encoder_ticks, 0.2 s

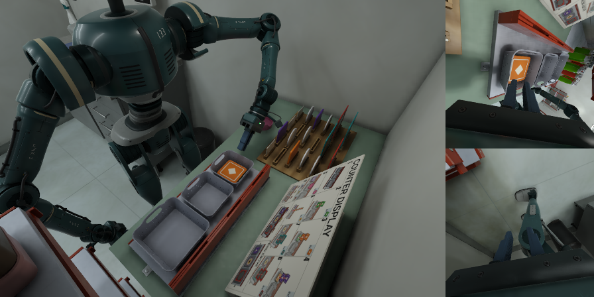R joints 17 51 -104 66 -28 12 -139, 114 -315 566, -7 41 -91, -100 2 8, 30. L joints 81 66 -114 117 -66 30 29, 364 149 933, 6 -70 -71, 7 -71 70, 14. Torso joints 479. Base. Camera 715 -307 1509, -50 50 -71, 73 68 -3
2236,2623,868,2801,1727,2183,468,30,2969,2796,745,3375,1299,2384,2382,14,479,0,0,2048

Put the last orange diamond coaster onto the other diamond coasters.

2237,2623,867,2802,1727,2182,469,30,3008,2822,758,3405,1298,2423,2414,14,479,0,0,2048
